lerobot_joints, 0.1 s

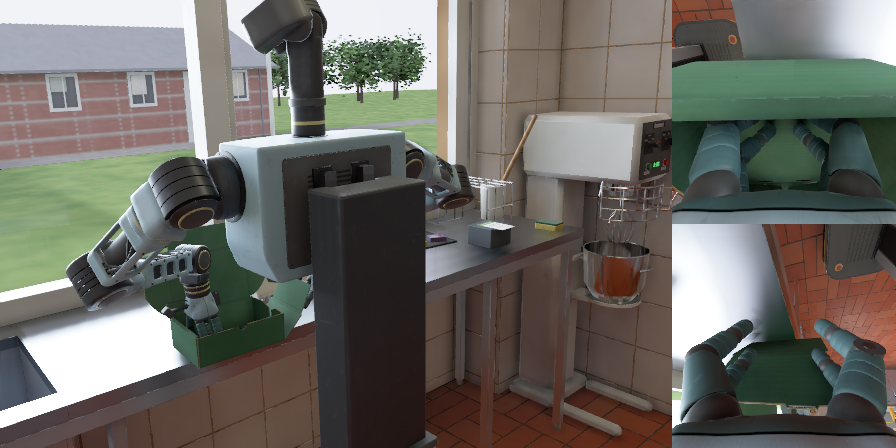R joints 23 70 -52 116 76 -52 -132, 393 -219 996, 15 42 -89, -97 24 -5, 63, tips 19 -40 131, 19 40 131, -19 41 131, -19 -40 131. L joints 48 25 -77 90 54 -79 -122, 428 55 944, 1 -8 -100, 100 -6 1, 8, tips 19 13 128, 19 -11 128, -19 -17 130, -19 18 131. Torso joints 897. Base. Camera -813 630 1553, 76 -61 -24, -63 -78 -4
{"right_j1.pos": 23.0, "right_j2.pos": 70.4, "right_j3.pos": -52.3, "right_j4.pos": 115.7, "right_j5.pos": 76.3, "right_j6.pos": -51.8, "right_j7.pos": -132.0, "right_grip.pos": 56, "right_thumb_x.pos": 18.8, "right_thumb_y.pos": -39.5, "right_thumb_z.pos": 130.8, "right_index_x.pos": 18.6, "right_index_y.pos": 39.6, "right_index_z.pos": 130.9, "right_middle_x.pos": -18.6, "right_middle_y.pos": 40.5, "right_middle_z.pos": 130.6, "right_ring_x.pos": -18.6, "right_ring_y.pos": -40.4, "right_ring_z.pos": 131.0, "left_j1.pos": 47.9, "left_j2.pos": 25.4, "left_j3.pos": -77.1, "left_j4.pos": 89.7, "left_j5.pos": 54.3, "left_j6.pos": -79.0, "left_j7.pos": -121.7, "left_grip.pos": 7, "left_thumb_x.pos": 19.0, "left_thumb_y.pos": 13.1, "left_thumb_z.pos": 128.0, "left_index_x.pos": 18.6, "left_index_y.pos": -11.4, "left_index_z.pos": 127.6, "left_middle_x.pos": -18.6, "left_middle_y.pos": -16.7, "left_middle_z.pos": 130.3, "left_ring_x.pos": -18.6, "left_ring_y.pos": 18.4, "left_ring_z.pos": 130.9, "t1.pos": 897.3, "forward.pos": 0.0, "left.pos": 0.0, "turn_left.pos": 0.0}

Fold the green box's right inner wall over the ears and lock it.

{"right_j1.pos": 22.5, "right_j2.pos": 70.3, "right_j3.pos": -52.2, "right_j4.pos": 118.0, "right_j5.pos": 80.0, "right_j6.pos": -50.8, "right_j7.pos": -139.7, "right_grip.pos": 57, "right_thumb_x.pos": 18.8, "right_thumb_y.pos": -39.6, "right_thumb_z.pos": 130.8, "right_index_x.pos": 18.6, "right_index_y.pos": 40.5, "right_index_z.pos": 130.6, "right_middle_x.pos": -18.6, "right_middle_y.pos": 38.2, "right_middle_z.pos": 131.3, "right_ring_x.pos": -18.6, "right_ring_y.pos": -40.5, "right_ring_z.pos": 131.0, "left_j1.pos": 47.2, "left_j2.pos": 25.4, "left_j3.pos": -77.2, "left_j4.pos": 88.5, "left_j5.pos": 54.8, "left_j6.pos": -77.7, "left_j7.pos": -122.6, "left_grip.pos": 19, "left_thumb_x.pos": 18.8, "left_thumb_y.pos": 18.8, "left_thumb_z.pos": 130.8, "left_index_x.pos": 18.6, "left_index_y.pos": -18.1, "left_index_z.pos": 131.0, "left_middle_x.pos": -18.6, "left_middle_y.pos": -17.6, "left_middle_z.pos": 130.8, "left_ring_x.pos": -18.6, "left_ring_y.pos": 18.0, "left_ring_z.pos": 130.8, "t1.pos": 896.5, "forward.pos": 0.1, "left.pos": 0.0, "turn_left.pos": 0.0}
